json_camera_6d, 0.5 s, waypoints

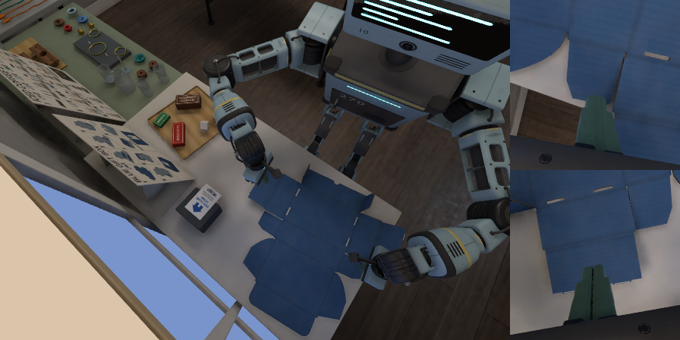R 35 34 857, 24 48 84, -47 82 -33, 0. L 358 322 794, -1 40 92, 50 -79 35, 0. Base. Camera 915, -1 -40 -92
{"right": {"position": [0.035, 0.034, 0.857], "rotation": [0.852, 0.313, -0.421, -0.466, 0.820, -0.333], "gripper": 0.000}, "left": {"position": [0.358, 0.322, 0.794], "rotation": [-0.869, -0.456, 0.193, 0.495, -0.794, 0.351], "gripper": 0.000}, "base": [0.000, 0.000, 0.000]}

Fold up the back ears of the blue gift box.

{"right": {"position": [0.009, 0.120, 0.857], "rotation": [0.879, 0.430, -0.207, -0.476, 0.816, -0.328], "gripper": 0.005}, "left": {"position": [0.396, 0.331, 0.791], "rotation": [-0.869, -0.456, 0.193, 0.495, -0.794, 0.351], "gripper": 0.000}, "base": [0.000, 0.000, 0.000]}
